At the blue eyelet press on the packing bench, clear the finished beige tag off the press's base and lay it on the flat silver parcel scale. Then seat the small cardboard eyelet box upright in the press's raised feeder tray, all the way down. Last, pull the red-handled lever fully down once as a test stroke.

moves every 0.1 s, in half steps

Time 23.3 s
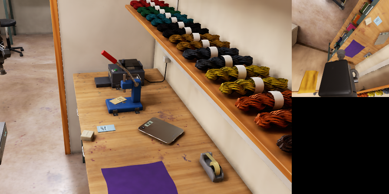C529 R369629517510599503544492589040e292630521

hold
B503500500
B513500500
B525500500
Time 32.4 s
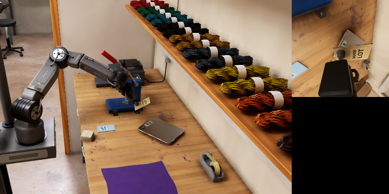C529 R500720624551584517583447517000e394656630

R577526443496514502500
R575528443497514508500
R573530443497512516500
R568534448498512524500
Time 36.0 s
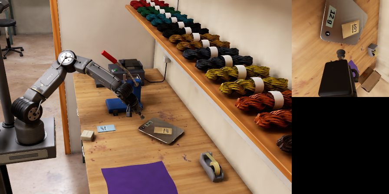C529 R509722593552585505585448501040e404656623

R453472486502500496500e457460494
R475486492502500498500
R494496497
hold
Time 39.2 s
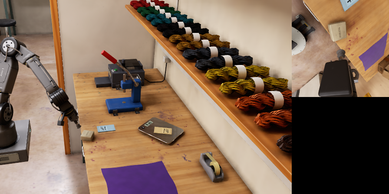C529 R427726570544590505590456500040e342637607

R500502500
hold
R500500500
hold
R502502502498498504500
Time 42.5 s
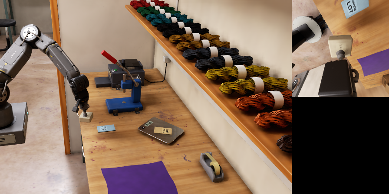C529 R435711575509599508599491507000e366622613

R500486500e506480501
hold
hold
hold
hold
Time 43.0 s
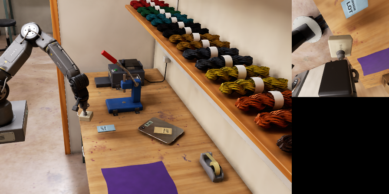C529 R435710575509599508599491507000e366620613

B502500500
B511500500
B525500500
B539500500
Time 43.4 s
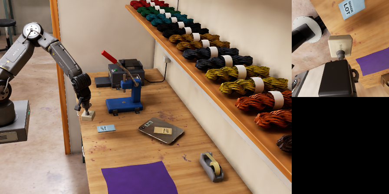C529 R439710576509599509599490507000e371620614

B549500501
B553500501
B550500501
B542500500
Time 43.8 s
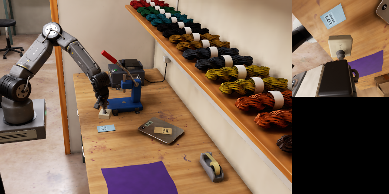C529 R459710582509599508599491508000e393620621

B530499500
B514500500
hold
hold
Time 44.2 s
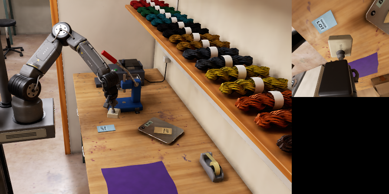C529 R469710586509599508599491508000e401620623

hold
hold
hold
hold
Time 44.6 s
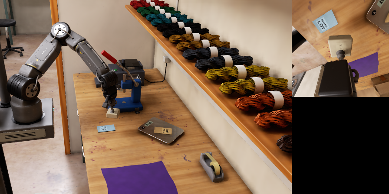C529 R469710585509599508599491508000e400620623

hold
hold
hold
R491494515503504492500
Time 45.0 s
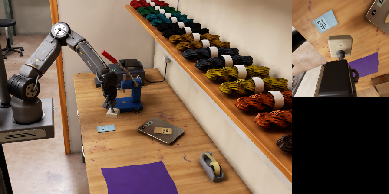C529 R469710586510599509599490507000e400620623

R483490536505510484500
R469482557506516479500e427470513
R460478574508520477500e405468514
R455476582508522481500e397474513
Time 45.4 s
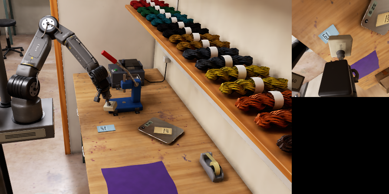C529 R461706600527596511596474493000e385613625

R453476586509522485500e395486515
R454476590507520489500e397498519
R456476590507520493500e403510521
R460480592510520495500e409520520
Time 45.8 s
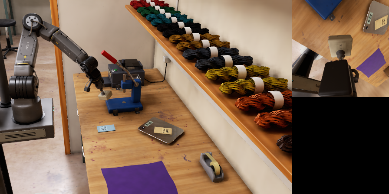C529 R451701620535593512592468476000e362612630

R462482596510520495500e415528520
R469484599510520495500e424534521
R475486599511520493500e434538520
R483488600515520491500e445540519
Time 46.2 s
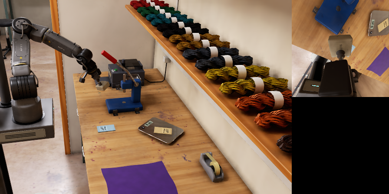C529 R445698642542590513585466459000e344620634

R489488601515520493500e458542522
R499488602516520495500e474544524
R511488601518520494500e490544527
R529486596518522498500e517542533
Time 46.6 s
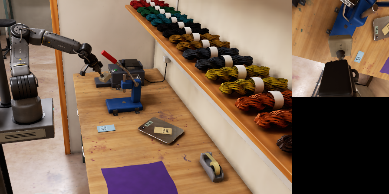C529 R445695662547587516577468444000e338630640

R546484586516524505500e543536534
R565482573515524513500e573528534
R577480557514526519500e597522530
R584482541510524523500e612518520
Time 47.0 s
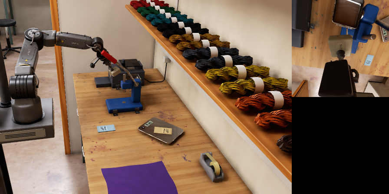C529 R460691680541590516565483426000e353638648

R585484531506522526500e623520509
R584488521502522526500e628522499
R582494515498520528500e635526486
R571506510495516529500e634534476
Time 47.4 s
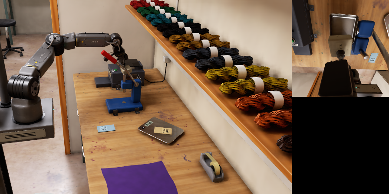C529 R478690685523597510554495416000e382643648

R561518505492514527500
R540532502490510523500
R524540498489506517500
R512538497493504511500
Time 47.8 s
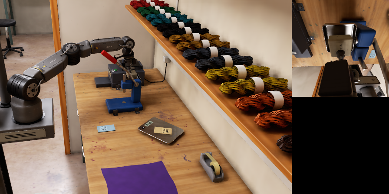C529 R485696686509600501549496413000e405653641

R504532498497502506500
R502528500498500504500
R502524500498500502500
R500514500498500502500
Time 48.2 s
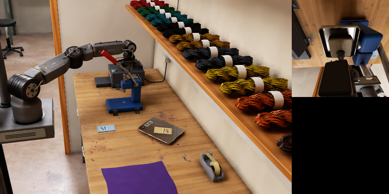C529 R485703686506600499549496413000e409658639

R500506498
hold
hold
R502504498500500500530
hold
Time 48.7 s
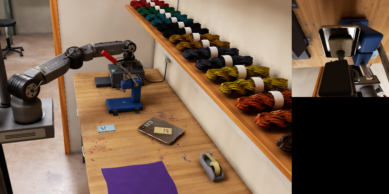C529 R485703686505600498549496413000e410658639

hold
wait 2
R500502500
hold
hold
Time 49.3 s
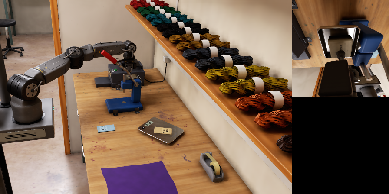C529 R485704686505600498549496413040e410658639

R500488500502500498500
R500466500506502495500
R498448500511504489500
R496444498519506482500e434452526
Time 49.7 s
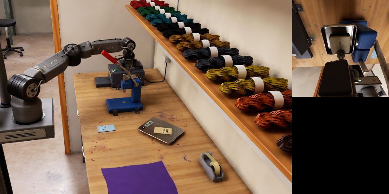C529 R485697686509600503547498412040e405653641

R492448497522506478500e420452527
R491454495524508476500e420454521
R491460493526508476500
R491464491526508478500
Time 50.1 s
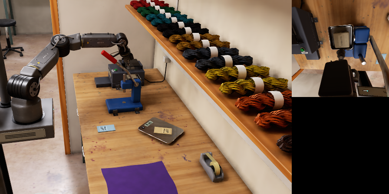C529 R484688685525595518543506410040e388642646

R487460487526510480500
R482454481526512480500
R473442472525512486500e437452488
R467428463519512492500
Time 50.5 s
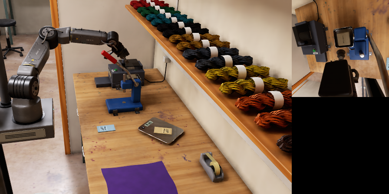C529 R480678681541584534538519409040e373631644

R464420453508510501500
R461418447497506508500
R463420445487502511500e478468478
R469422443477496512500e490478483
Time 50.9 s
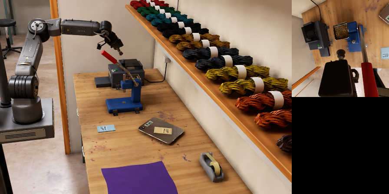C529 R472660670542584535532523408040e365621638

R475430444471490511500e502480482
R479442448468484507500e507484485
R482456451468482507500
R482470457468480507500
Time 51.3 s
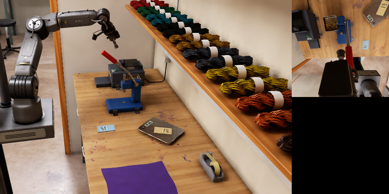C529 R466645657533593518541503409040e365617634

R483490463475482508500
R480512474483488512500
R483518485489494511500
R491510495
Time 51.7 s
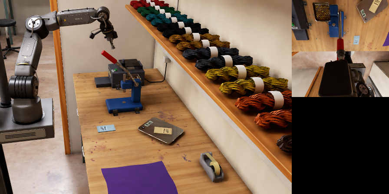C529 R462645651525596508550494414040e365616633

hold
hold
R488510497
R473522492
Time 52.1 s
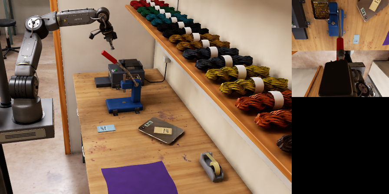C529 R461647650525597507550494414040e364616633

R461530489500500498500e454504504
R457536488e444508503
R449548487500500498500e438508500
R446558485500500496500e434510500
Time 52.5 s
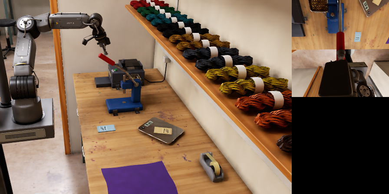C529 R451655647526596508550493414040e352617633

R446564485500500496500e436514500
R451568486502500496500e442518497
R455572488e448520499
R459576488500500498500
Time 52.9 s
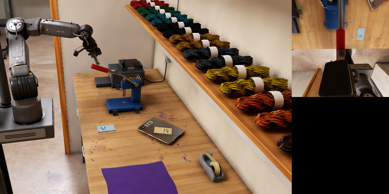C529 R441668645529595509550493414040e338621633

R465580491500500496500
R469580493502500496500
R475580492502500496500e478518504
R481576494
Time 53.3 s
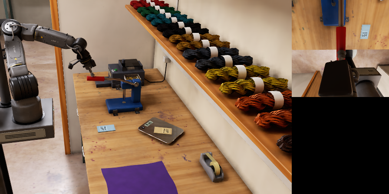C529 R433688642532594510550492414040e332624633

R488568497500500498500
R492558499500500496500
R494548499
R496538498e505510510
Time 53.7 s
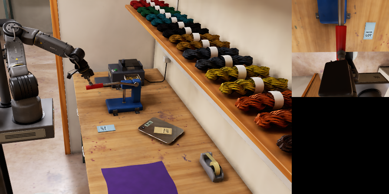C529 R431701642534593509549491414040e331626635

R500530500e505510512
R500524500
R500514500
hold
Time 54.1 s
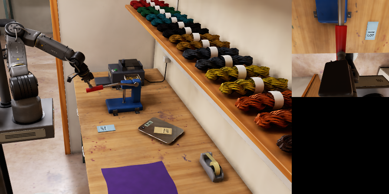C529 R431706642534593509549491414040e333627636

hold
hold
Re516466480
Re533434461
Re540432454
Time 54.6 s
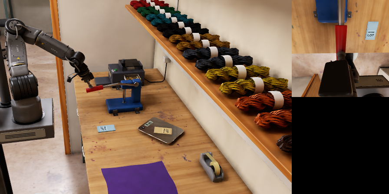C529 R431706642534594509549491414040e336620632

Re542438454
Re544444454
Re544452456
Re542460458
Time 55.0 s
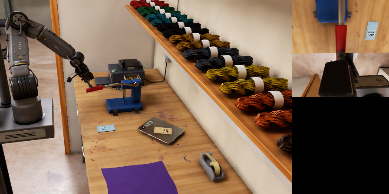C529 R431706642534594509550491414040e345608622

Re541466462
Re537470467
Re535476469
Re534480471
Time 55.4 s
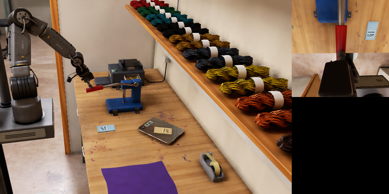C529 R431706642534594509550491414040e353602614

Re532482473
Re530486475
R500506500e528488477
Re526490480
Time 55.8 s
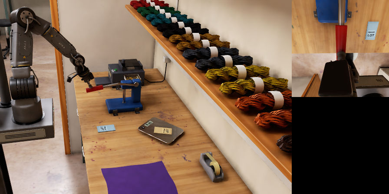C529 R431706642534594509550491414040e359598608

Re524490482
R500506500e523492484
Re523494484
R500506500e523494484
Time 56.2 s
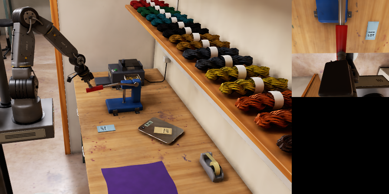C529 R430706642534594509550491414040e364596603

Re521494486
Re519496488
R500502500e519496484
R502480500e511490469
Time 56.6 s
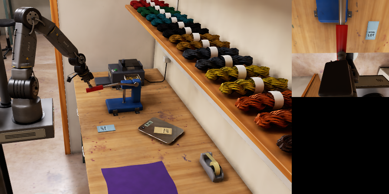C529 R430706642534594509550491414040e368595599

R506452499e500486454
R510428501500500502500
R514414505500500504500
R523410506498502504500
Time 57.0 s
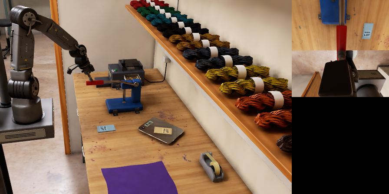C529 R432691642533594510550491414040e368592587

R529410507498502504500
R535410509498500504500
R541414510498500504500
R547418512498502504500
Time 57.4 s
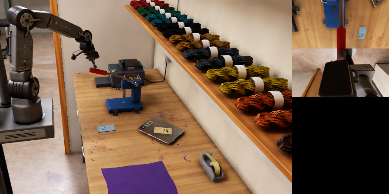C529 R438673644529595508550492414040e368591582

R553420513498502504500
R560424515498500504500
R564430514498500504500
R555442513
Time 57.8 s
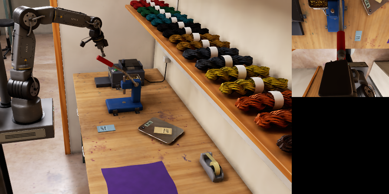C529 R451654648525596507550493414040e371593590

R543450510
R522444504504500500500
R500432498510500497500
R469428491515498493500
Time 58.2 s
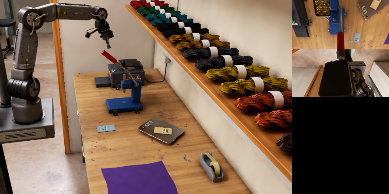C529 R456642649526596510550496414040e373593592

R444432485521498490500
R432444478525498488500
R426458478525498488500e476498370
R434474482521498490500
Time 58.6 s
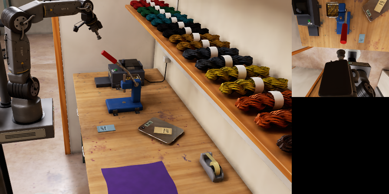C529 R442629645534590528552507415040e366591567

R451488486516498495500
R475494492508498497500
R494498499
hold
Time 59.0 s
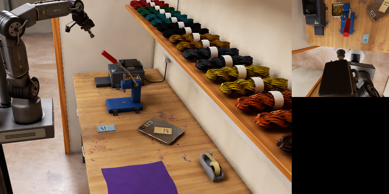C529 R435627643537586535553511416040e364592556

hold
hold
hold
hold
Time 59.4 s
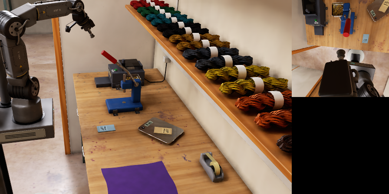C529 R435627643536586535553511416040e365592556

hold
hold
hold
hold
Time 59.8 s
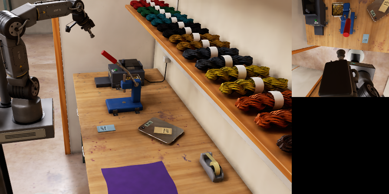C529 R435627643536586535553511416040e365592557

done
